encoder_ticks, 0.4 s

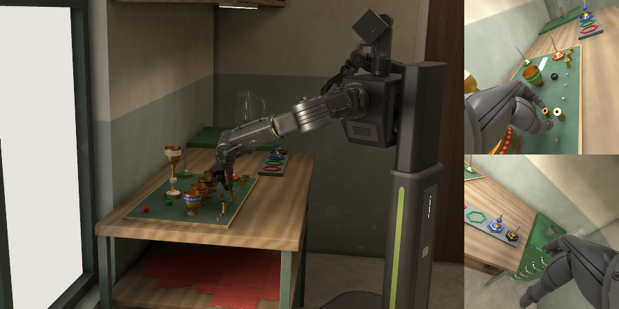R joints 142 88 -124 122 -91 70 -159, 441 -339 1030, 0 0 -100, 97 26 0, 81, tips 13 -10 103, 18 89 104, 3 90 105, -11 90 102, -24 88 86. L joints 80 108 -104 102 126 -42 -45, 336 489 824, -7 -20 -98, -94 34 0, 13, tips 13 -21 104, 13 -57 106, 5 -36 63, -8 -34 56, -17 -33 50. Torso joints 648. Base. Camera -925 1950 1394, 63 -74 -23, -76 -65 1
3668,3046,642,3439,1012,2845,241,81,13,-10,103,18,89,104,3,90,105,-11,90,102,-24,88,86,2963,3282,861,3211,3483,1567,1530,13,13,-21,104,13,-57,106,5,-36,63,-8,-34,56,-17,-33,50,648,0,0,2048

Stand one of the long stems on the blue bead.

3668,3046,642,3439,1012,2845,241,81,13,-10,103,18,89,104,3,90,105,-11,90,102,-24,88,86,2952,3269,797,3234,3493,1646,1505,10,13,-25,104,13,-54,105,5,-36,63,-8,-34,56,-17,-33,50,648,0,0,2048
